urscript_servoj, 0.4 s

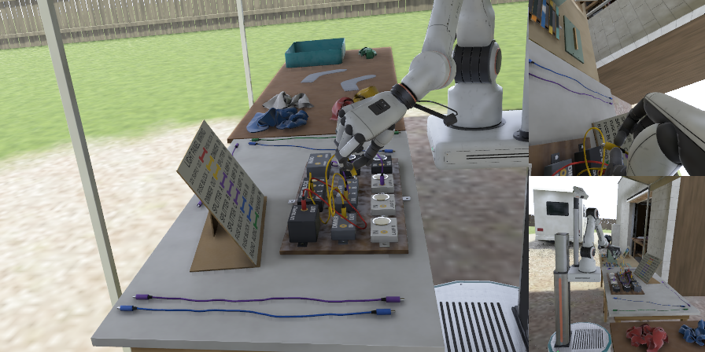R joints -68 8 131 97 -43 -75, 401 419 203, 45 -19 -87, 67 71 19, 0, tips 25 53 155, 26 79 157, 9 64 89, -15 61 79, -31 60 72. Torso joints 586. Base. Camera 318 1668 687, 21 -91 -36, -98 -18 -11
servoj([-1.1801, 0.1424, 2.2906, 1.6980, -0.7552, -1.3112])
rq_move(255)
set_thumb([0.025, 0.053, 0.155])
set_index([0.026, 0.079, 0.157])
set_middle([0.009, 0.064, 0.089])
set_ring([-0.015, 0.061, 0.079])
set_little([-0.031, 0.060, 0.072])
set_torso([0.586])
set_base([0.000, 0.000, 0.0000])

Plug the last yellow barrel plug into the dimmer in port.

servoj([-1.2272, 0.3238, 2.2474, 1.6882, -0.7818, -1.4257])
set_thumb([0.026, 0.059, 0.152])
set_index([0.027, 0.074, 0.155])
